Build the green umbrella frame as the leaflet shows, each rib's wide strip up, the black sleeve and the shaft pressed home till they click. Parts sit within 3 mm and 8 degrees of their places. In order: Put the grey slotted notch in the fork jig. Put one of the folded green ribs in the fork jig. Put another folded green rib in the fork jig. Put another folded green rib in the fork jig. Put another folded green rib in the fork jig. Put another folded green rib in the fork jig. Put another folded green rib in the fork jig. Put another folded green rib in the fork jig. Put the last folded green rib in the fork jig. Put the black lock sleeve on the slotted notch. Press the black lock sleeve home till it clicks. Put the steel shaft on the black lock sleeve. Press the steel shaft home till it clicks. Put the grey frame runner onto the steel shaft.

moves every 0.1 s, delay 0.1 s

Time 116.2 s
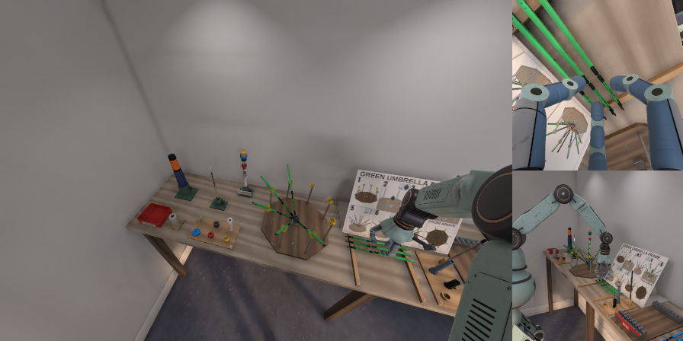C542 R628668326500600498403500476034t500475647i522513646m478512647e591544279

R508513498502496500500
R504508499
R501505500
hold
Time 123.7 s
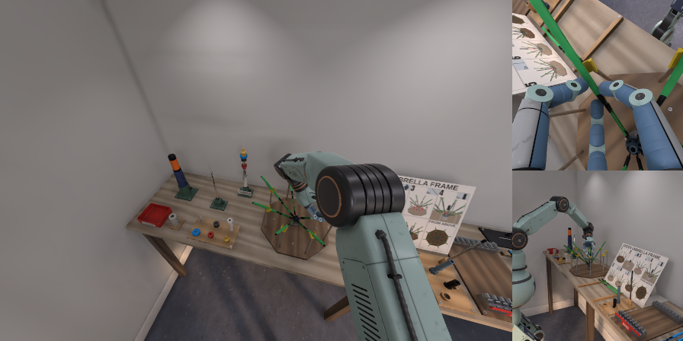C542 R567647347559571462422562494018t500479647i509505647m482510646e543557298

R501508500
R502508498502500502500
R502508498502500503500
R502505498502500503500
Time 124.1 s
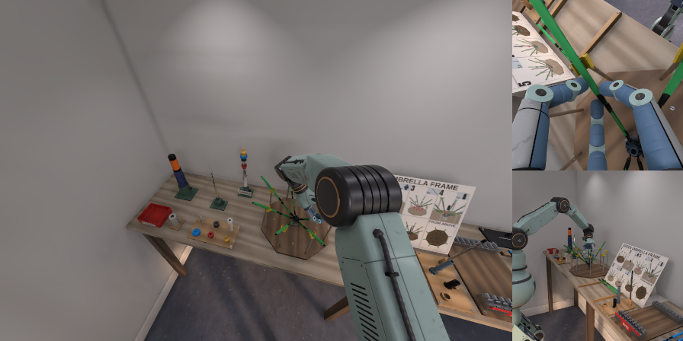C542 R568651346557573463420560496018t500479647i509505647m482510646e544557298

R501504499
R500502500501500501500
hold
hold
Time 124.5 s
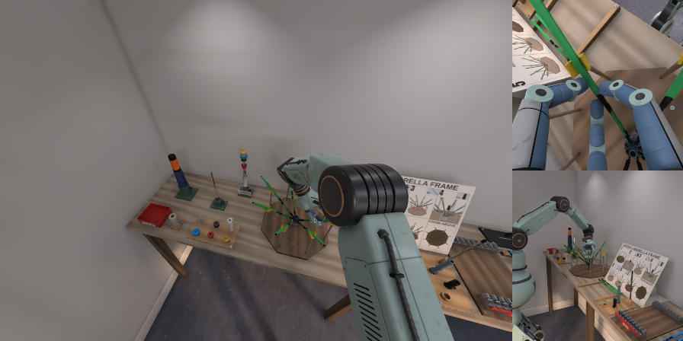C542 R568652346555575464419559497018t500479647i509505647m482510646e545556298

hold
Ri498499499m501501500
Rt500499500i499500500m501500500
R501500500t500498500i502501500m498501500
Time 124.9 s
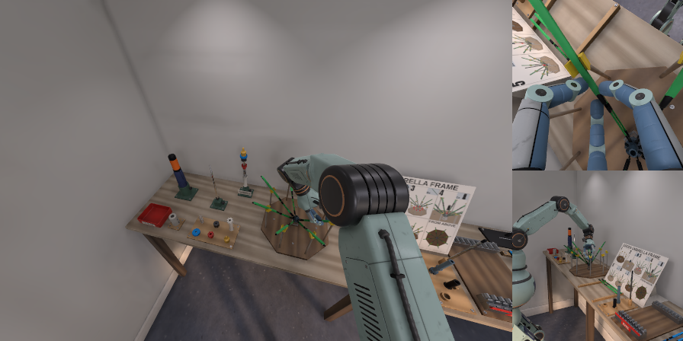C542 R568652346555575464419558497019t500479647i509505647m482510646e545556298

Rt500495500i504502500m496502500
Rt500493500i511506499m494504500
Rt500497500i512507500
Rt500501500i509505500m500501500
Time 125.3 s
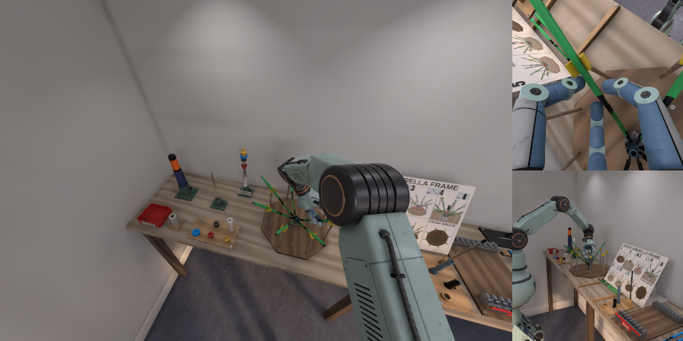C542 R568652346555575464419558497033t500473647i518510646m477512646e545556298

hold
Ri501501500
hold
R499499501
R499498502
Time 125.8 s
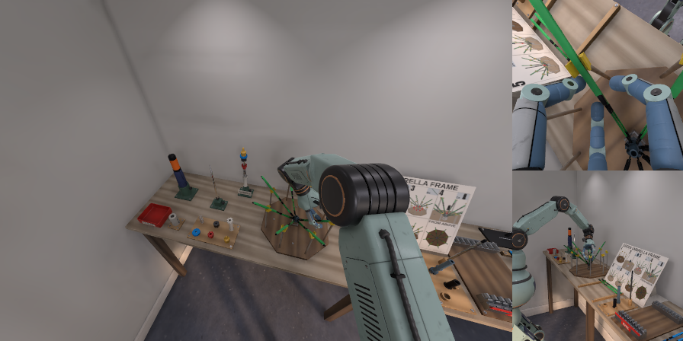C542 R568652346555575464419558497034t500475647i522513647m478512646e545556298

R498495503
R497490503500499501500
R500483503500499502500
R505474501501499504500
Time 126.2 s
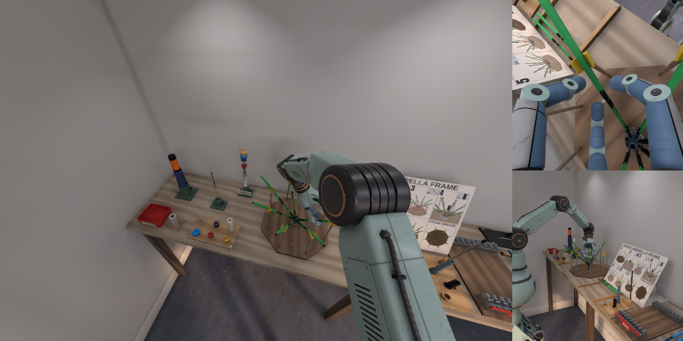C542 R568648348555576465418557496034t500475647i522513647m478512646e545554297

R513466498502498506500
R521460495502497508500
R530460493503496509500
R538464490503495510500
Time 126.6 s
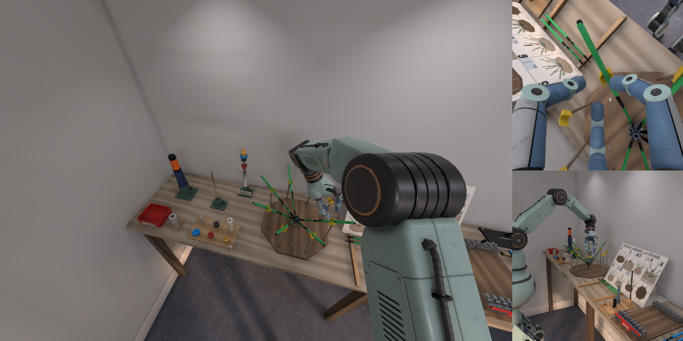C542 R576632346547583470412548494034t500475647i522513647m478512646e552541288

R545471488503495511500
R550480487504496511500
R552490486504495510500
R554500485504495510500
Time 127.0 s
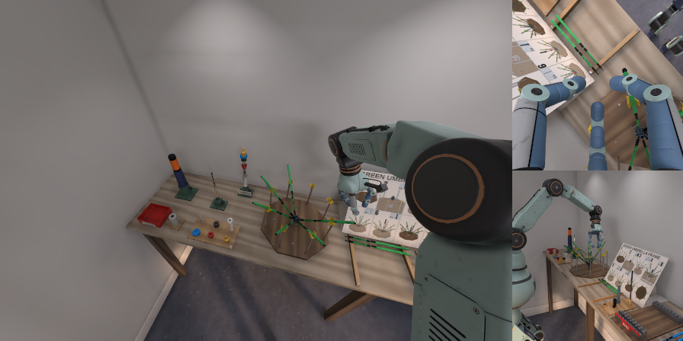C542 R597623341535591478406533490034t500475647i522513647m478512646e563531276

R551511486504495510500
R545521488505495510500
R538533490505494510500
R531543492505494510500
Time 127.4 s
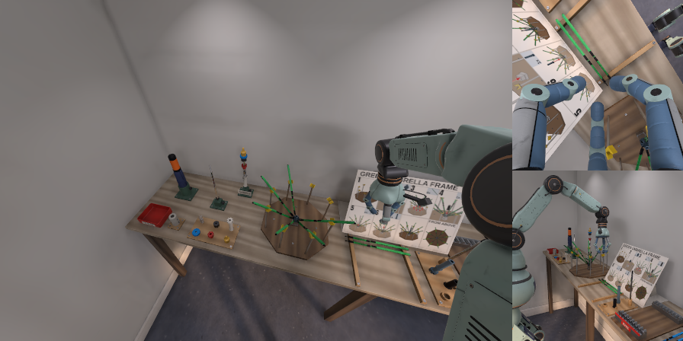C542 R616632336521597486403519484034t500475647i522513647m478512646e573531273

R526551493505494510500
R522554494506495509500
R519553494506495508500
R517549495505496507500
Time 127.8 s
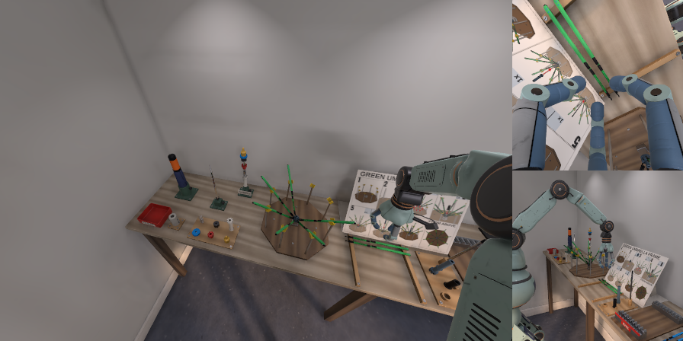C542 R626655333508600495403506477034t500475647i522513647m478512646e585539278

R514543496504496506500
R510534498503497504500
R506524498502499502500
R503515499501500501500
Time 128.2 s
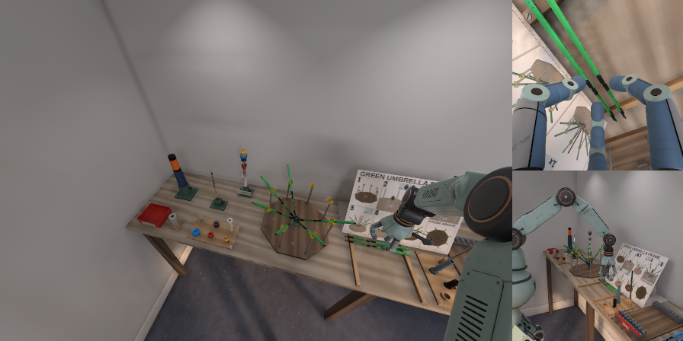C542 R630671332501600499404501473034t500475647i522513647m478512646e592548282

R501507500
hold
hold
hold
R499501500t500502499i498499499m502499499
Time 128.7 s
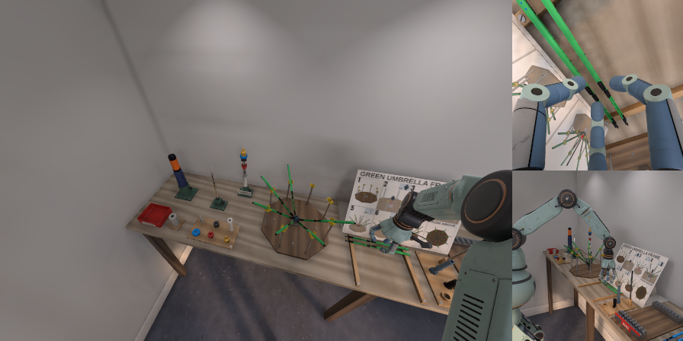C542 R631673332501600500404501473034t500475647i522513647m478512646e593549282

Rt500507498i492495497m507496497
R500502500t500502499i498499499m502499499
R500503500t500505498i493496497m506497498
R500504500t500499501i501500501m499501501
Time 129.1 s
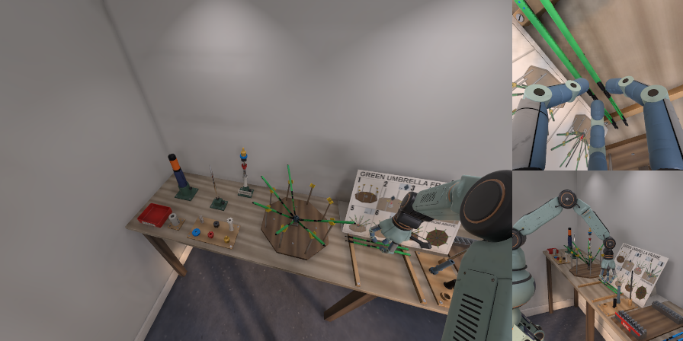C542 R630674332501600500404501473024t500479645i517510645m483510645e593549283

R500503501t500504499i495497499m505497499
R500503501t500499501i502501502m499501502
R500503500t500502499i497498499m503498499
R500504500t500497502i503502502m497502502
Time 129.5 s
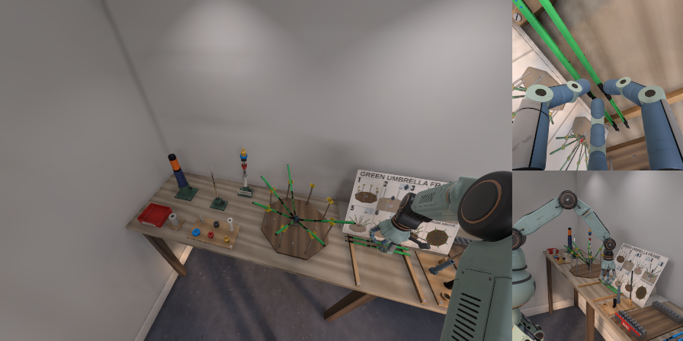C542 R630675332501600500404501473020t500481645i515509645m484509645e593550283

R500504500t500499501
R500504500
R500503500
R500505500
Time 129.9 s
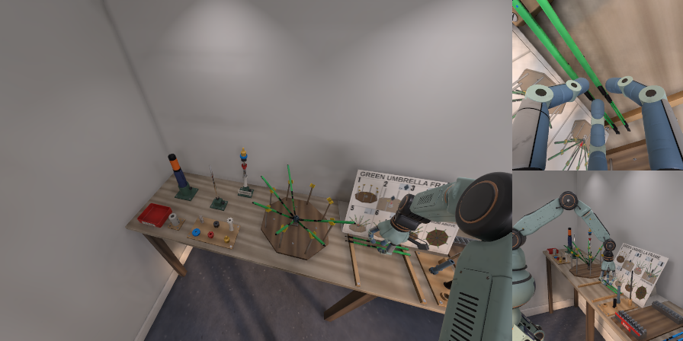C542 R631677332501600500404501473024t500480646i517510647m482510647e594551284

R500507500
R499508499
R499508498
R500507498
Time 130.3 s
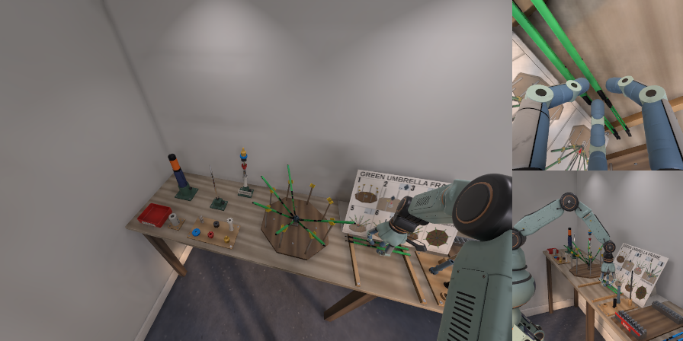C542 R630680332501600500404501473025t500480646i518510647m482510647e594553285

R500504498
hold
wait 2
Ri496498500
hold
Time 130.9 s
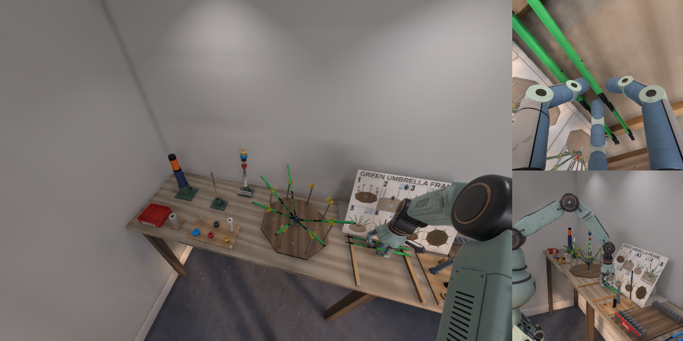C542 R630681331501600500404501473025t500480646i517510647m482510647e595553285

hold
Ri496498500
Ri496497500
Ri495497499
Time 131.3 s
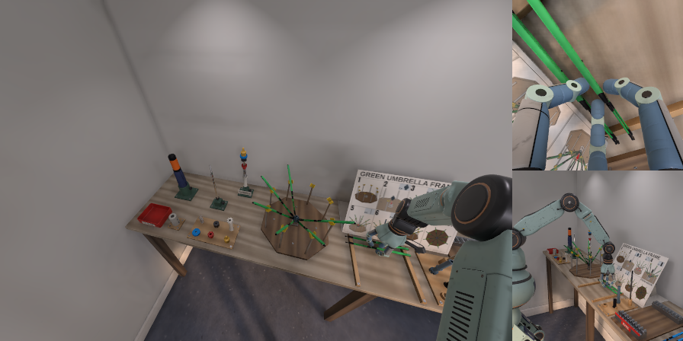C542 R630681331501600500404501473021t500480646i513508647m482510647e595553285

Ri495497498
Ri494497498
Ri494497498
Rm501500500
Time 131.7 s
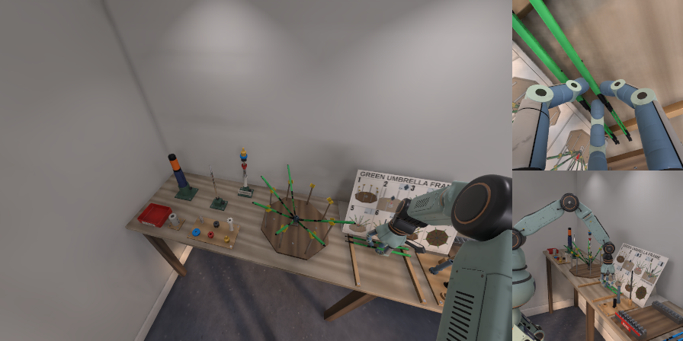C542 R630681331501600500404501473019t500480646i509506646m481510647e595553285

Ri496497498
hold
hold
R500498500
R500494500
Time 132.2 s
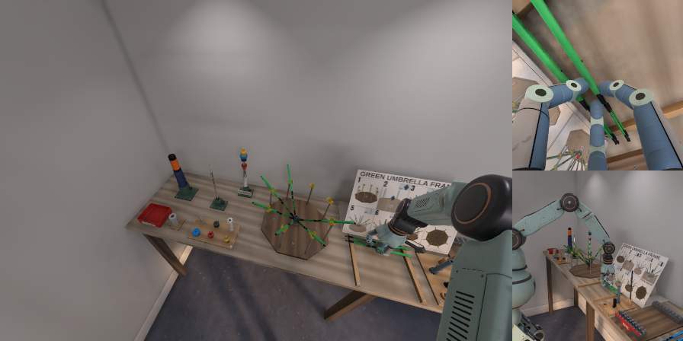C542 R630681331501600500404501473019t500479647i509505647m481510647e595553285

R498486501501500499500
R496478502501499498500
R493467504501497495500
R489457505500496493500
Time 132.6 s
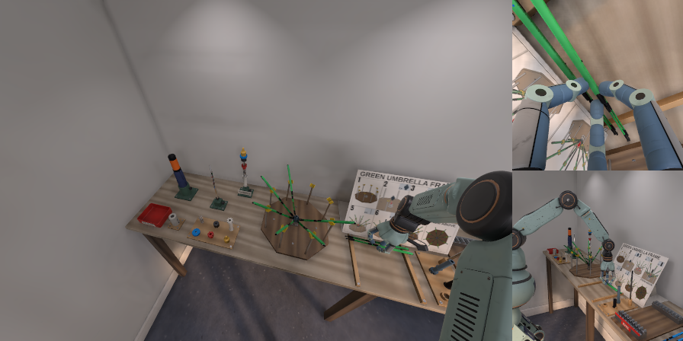C542 R629673332503600501404503472019t500479647i509505647m481510647e590546282

R486449507501495491500
R483443509501493489500
R481441510501492487500
R479441511500492487500
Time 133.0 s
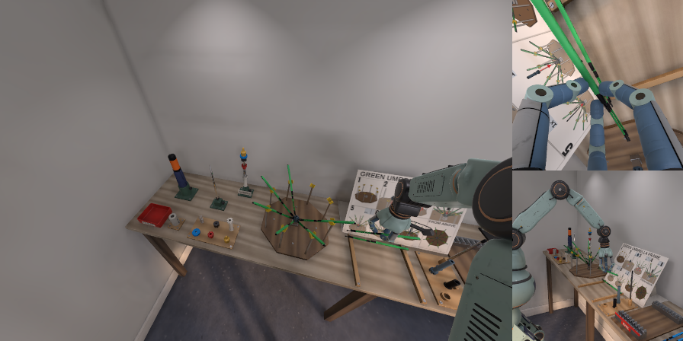C542 R623650335518598504409518464019t500479647i509505647m481510647e577532273

R476448513500493487500
R471458516500493487500
R463469521499493486500
R456480525499494486500
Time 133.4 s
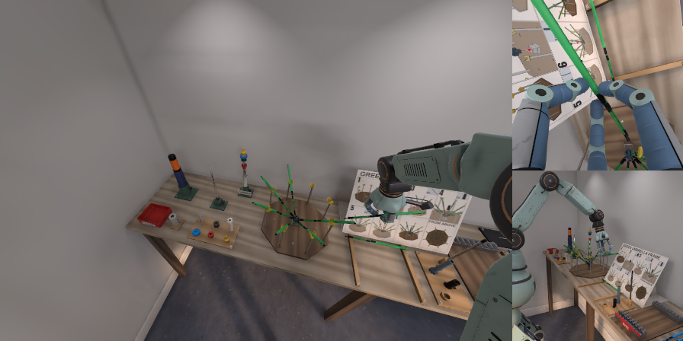C542 R612629342537593507419536454019t500479647i509505647m481510647e565525267

R450493528499494486500
R447504530498493486500
R449515529498493487500
R452523527498494487500
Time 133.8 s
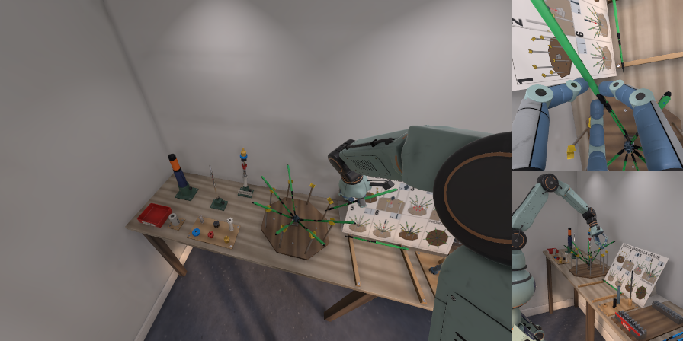C542 R591627354555583510433551446019t500479647i509505647m481510647e555530276

R460530523498495489500
R468533518499496491500
R478531512499497493500
R485525508499497495500
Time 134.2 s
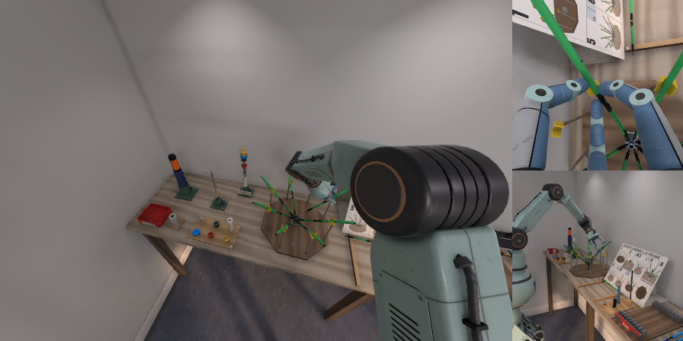C542 R575639363567573511445559440019t500479647i509505647m481510647e545542288

R493517504
R498510501
R500505500
hold
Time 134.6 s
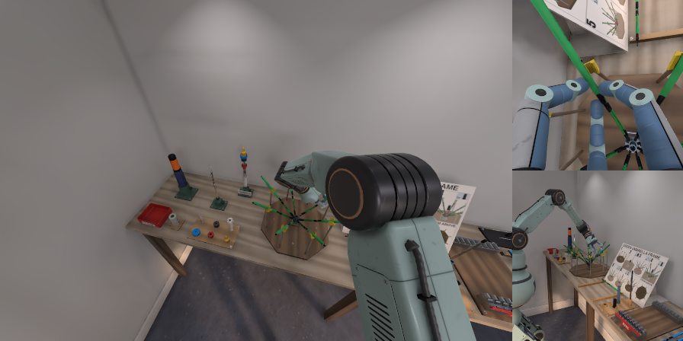C542 R572646365569571512449560439019t500479647i509505647m481510647e543546291

hold
hold
R500501499
R499502500
R498505500
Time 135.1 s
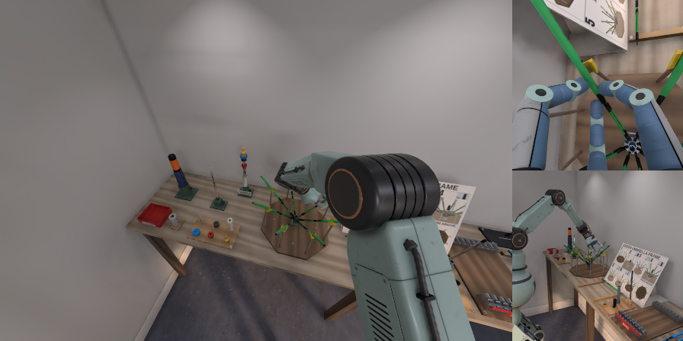C542 R572646365569571512449560439019t500479647i509505647m481510647e543546291

R498507500
R500507500500500501500
R501507500500500503500
R502508500500500503500
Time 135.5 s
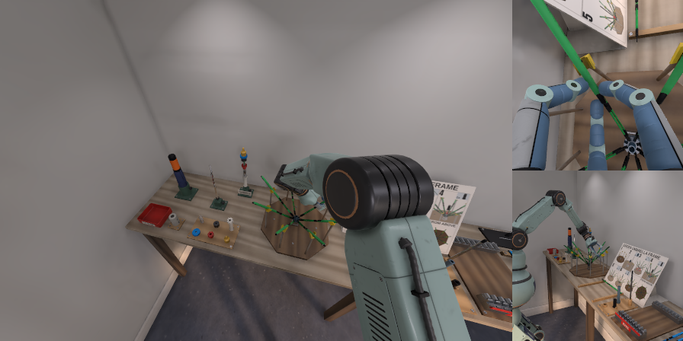C542 R572649365567573512447559439019t500479647i509505647m481510647e543547292

R503508501500500503500
R502506501499500503500
R501504500
R501502500500500501500
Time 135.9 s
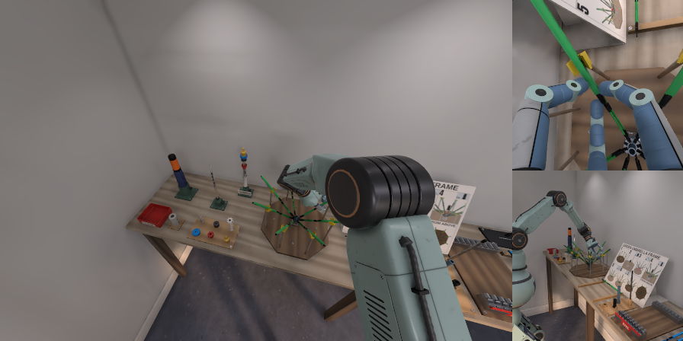C542 R572652365565575512445557439019t500479647i509505647m481510647e544548293

hold
R500500500
hold
Ri497498499
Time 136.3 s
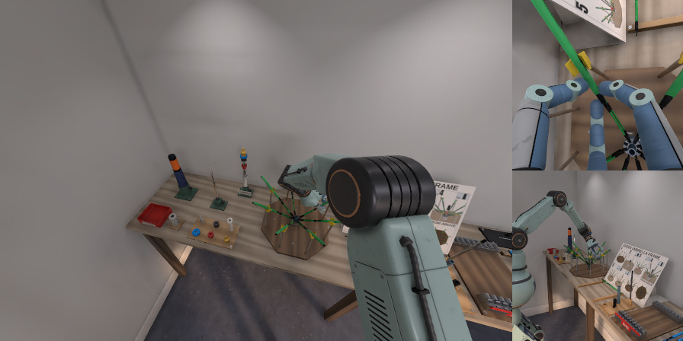C542 R573652365564576512445557439019t500479647i509505647m481510647e544548293

Ri499499500m501500500
Rt500499500i501501500m499501500
Rt500496500i503502500m497502500
Rt500494500i504503499m495503500
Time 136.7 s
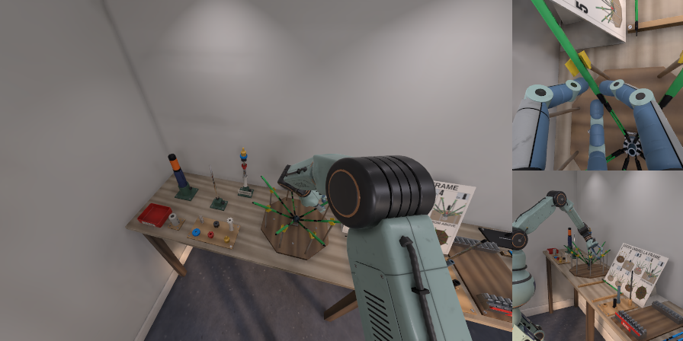C542 R573652365564576512445557439021t500478647i510506647m480510647e544548293

Rt500494500i512507500m495504500
Rt500499500m499501500
Ri508504500
hold
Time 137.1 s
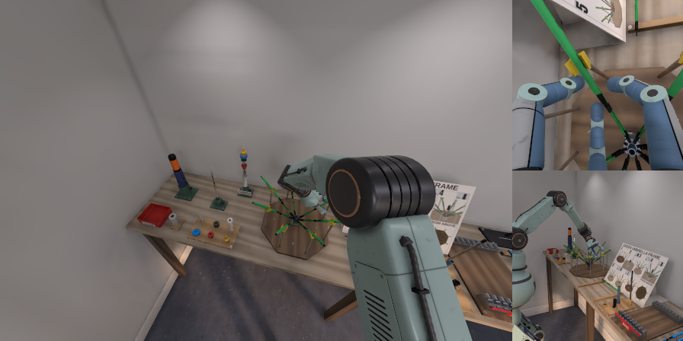C542 R573652365564576512445557439035t500474647i521512647m477513647e544548293

Rm501500500
hold
R498498500
R497495500
R496490499500501501500
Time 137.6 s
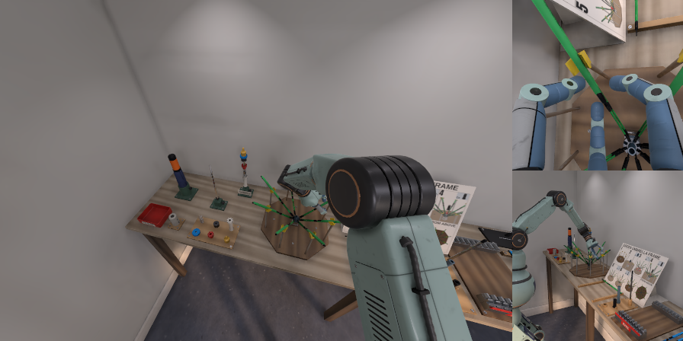C542 R572651365564576512445557439034t500475647i522512646m478513647e544548292

R497483498500501503500
R502474496501502505500
R508467493501503507500
R518468490502505510500
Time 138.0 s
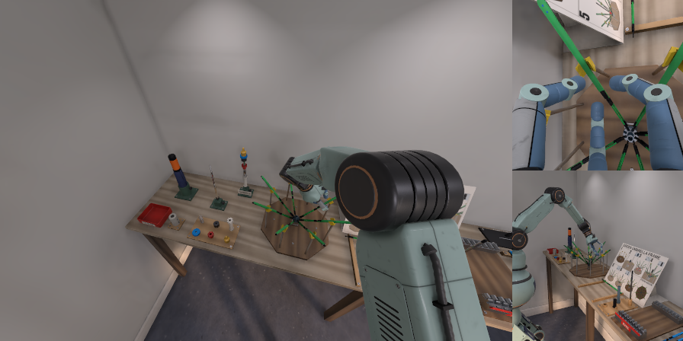C542 R573641363559580511439553441034t500475647i522512646m478513647e547540287

R528475487502506512500
R537488485501507514500
R543502483501508514500
R546518483501508514500
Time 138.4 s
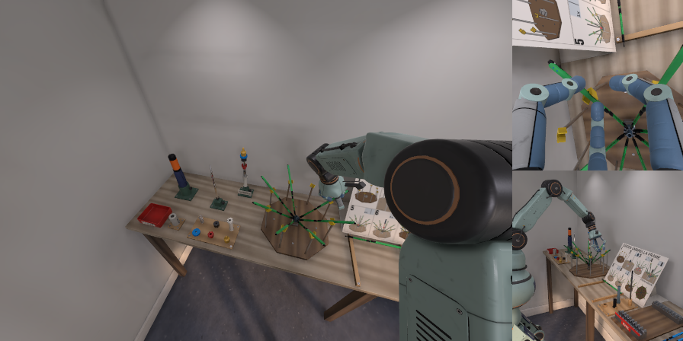C542 R587636357544590508424541449034t500475647i522512646m478513647e557532279

R549529481501508515500
R550534480500508514500
R551536479500508514500
R551536480500508514500
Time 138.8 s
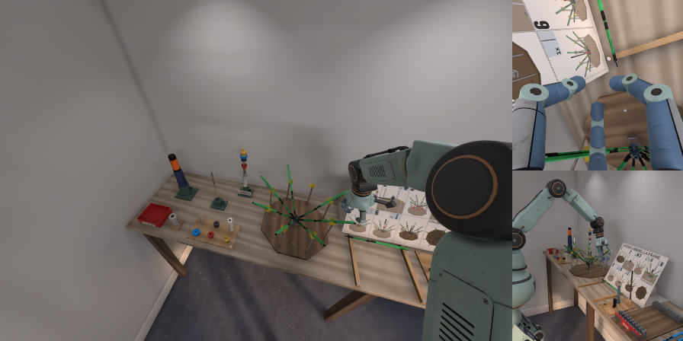C542 R608650348524597504412523459034t500475647i522512646m478513647e572536280

R550535481499508513500
R545535482499508512500
R537532485499506510500
R528528489499505507500
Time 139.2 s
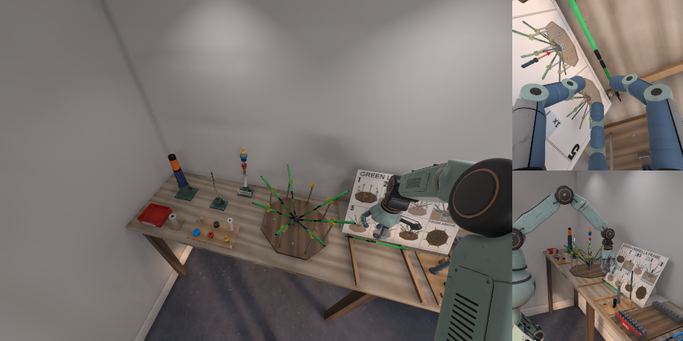C542 R627665340506600501405506469034t500475647i522512646m478513647e588546283

R520522492499503505500
R511515495499502503500
R504509498500501501500
R500505500
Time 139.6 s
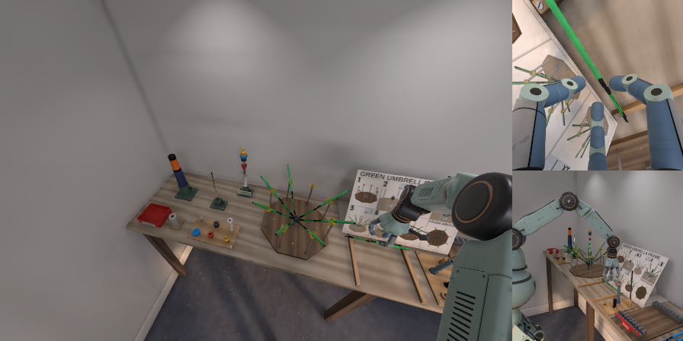C542 R632672338500600500404500473034t500475647i522512646m478513647e594552284

hold
R500500500
hold
Rt500505500i496498500m504498500
R500501500t500503499i496498499m505497498
Rt500504500i496498500m504498500
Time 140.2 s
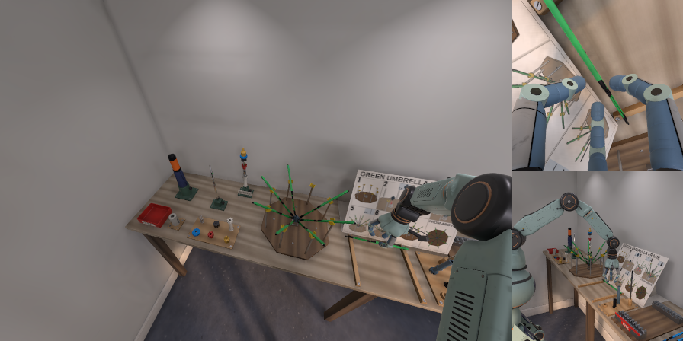C542 R632673338501600500404501473030t500477647i520511647m479512647e594553285

R500502500t500504499i495497498m506497498
R500504500t500501501i499500501m500500501
R500504500t500504499i495497498m505497498
R500504501t500499501i501501501m498501501
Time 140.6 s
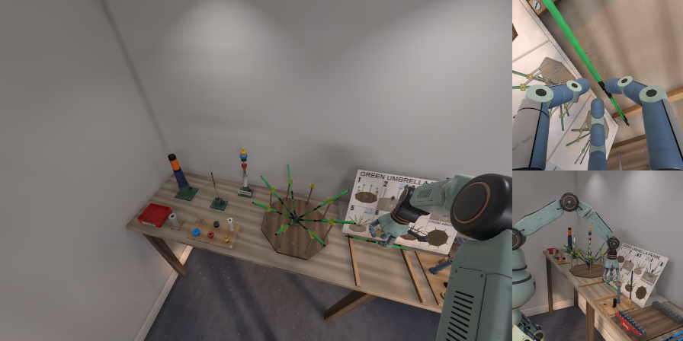C542 R632674338501600500404501473022t500480646i517510646m484509646e594553285

R500504501
R500504500
R500503500t500499500
R500503500
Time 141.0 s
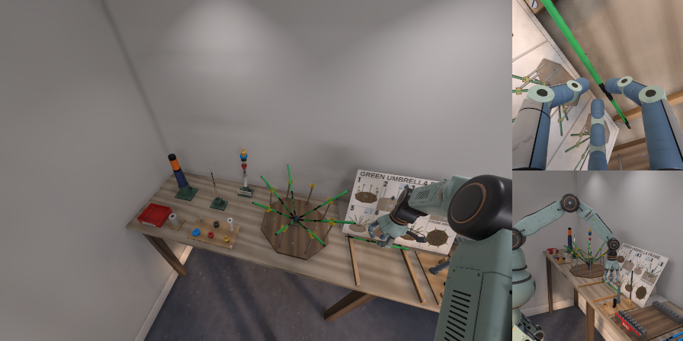C542 R632676338501600500404501473024t500480647i517510646m483510647e594554286

R500504500
R500506500
R500508500
R500510500
